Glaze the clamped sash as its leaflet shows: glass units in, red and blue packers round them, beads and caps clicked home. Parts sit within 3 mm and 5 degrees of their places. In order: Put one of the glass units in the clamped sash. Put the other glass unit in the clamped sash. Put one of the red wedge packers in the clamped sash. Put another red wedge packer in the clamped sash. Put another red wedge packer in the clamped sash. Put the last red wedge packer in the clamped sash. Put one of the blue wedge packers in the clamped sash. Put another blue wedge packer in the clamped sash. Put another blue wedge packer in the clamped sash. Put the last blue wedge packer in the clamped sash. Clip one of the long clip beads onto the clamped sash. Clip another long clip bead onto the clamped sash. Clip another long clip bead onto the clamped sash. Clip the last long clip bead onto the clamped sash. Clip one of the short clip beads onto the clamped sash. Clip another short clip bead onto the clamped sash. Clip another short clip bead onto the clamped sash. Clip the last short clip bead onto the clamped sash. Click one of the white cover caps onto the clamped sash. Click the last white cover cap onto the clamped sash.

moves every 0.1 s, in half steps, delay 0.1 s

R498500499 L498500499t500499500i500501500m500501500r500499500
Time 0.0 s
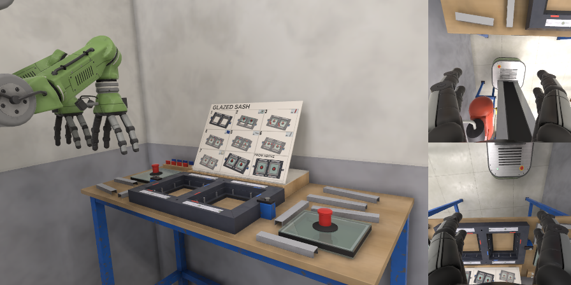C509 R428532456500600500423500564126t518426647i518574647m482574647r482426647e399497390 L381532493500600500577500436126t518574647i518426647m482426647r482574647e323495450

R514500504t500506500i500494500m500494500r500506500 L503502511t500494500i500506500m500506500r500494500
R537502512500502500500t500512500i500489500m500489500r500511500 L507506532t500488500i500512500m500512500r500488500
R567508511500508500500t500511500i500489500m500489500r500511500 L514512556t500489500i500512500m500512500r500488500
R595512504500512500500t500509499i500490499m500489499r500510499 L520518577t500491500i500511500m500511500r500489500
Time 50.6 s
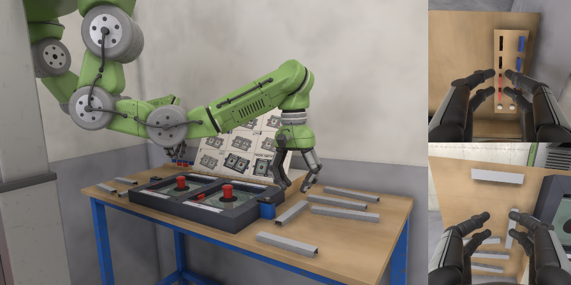C509 R547558427500600500416501555032t518476647i518524646m482524647r482476647e472516426 L449571610499600499564501576015t518516646i518485647m482484646r482515647e406507545

hold
hold
L499516497
L499532497
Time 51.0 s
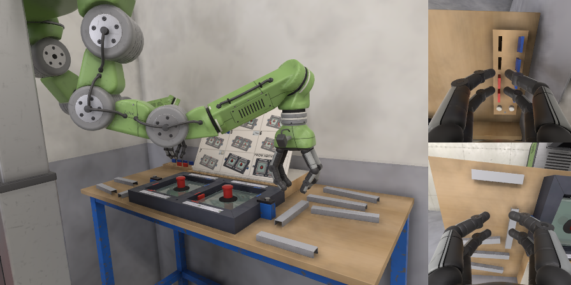C509 R547558426500600500416500555032t518476647i518524646m482524647r482476647e472516426 L449571610500600500565500576015t518516646i518485647m482484646r482515647e406508545

L498534499
L498524499
L497512498
hold
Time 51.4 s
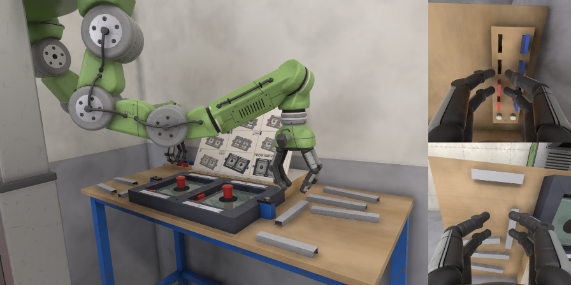C509 R547558427500600500416500555032t518476647i518524646m482524647r482476647e472516426 L449578610500600500565500576015t518516646i518485647m482484646r482515647e406510545

L498498499
Lt500498500i500503500m500502500r500497500
Lt500496500i500505500m500504500r500495500
Lt500496500m500504500r500495500
Lt500496500i500505500m500505500r500495500
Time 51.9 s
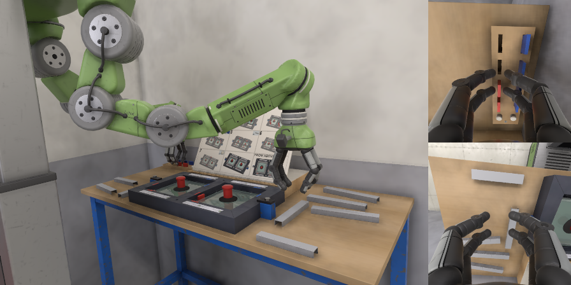C509 R547558427500600500416500555032t518476647i518524646m482524647r482476647e472516426 L449578610500600500565500576011t518514646i518487647m482486646r482513647e406510545

Lt500496500i500505500m500505500r500495500
Lt500496500i500505500m500505500r500495500
Lt500496500i500505500m500500499r500499500
Lt500496500m500500499
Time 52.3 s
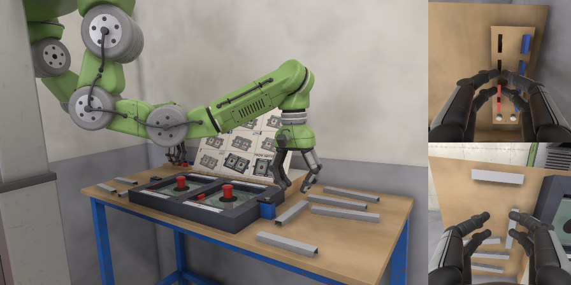C509 R547558427500600500416500555032t518476647i518524646m482524647r482476647e472516426 L449578610500600500565500576000t518509646i518492647m482490647r482509647e406510545

Lt500499499i500504498m500505498r500494497
Lt500495497i500509495m500511496r500489495
Lt500498498i500505497m500507498r500493497
hold
